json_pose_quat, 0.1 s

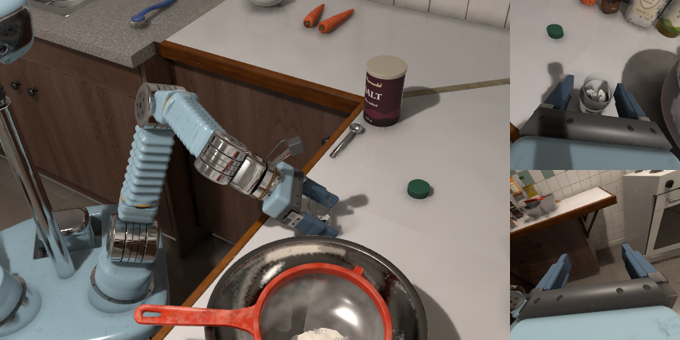R 336 -281 936, 73 64 -26, 64 -76 -10, 94. L 362 589 946, 26 78 -57, 95 -32 0, 75. Camera 1061 351 1681, -76 12 -64, 20 98 -5
{"right": {"position": [0.336, -0.281, 0.936], "rotation": [0.244, -0.754, -0.242, -0.559], "gripper": 0.094}, "left": {"position": [0.362, 0.589, 0.946], "rotation": [0.269, -0.720, -0.518, -0.375], "gripper": 0.075}}

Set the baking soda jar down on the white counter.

{"right": {"position": [0.336, -0.280, 0.936]}, "left": {"position": [0.360, 0.586, 0.948], "rotation": [0.269, -0.719, -0.518, -0.376]}}
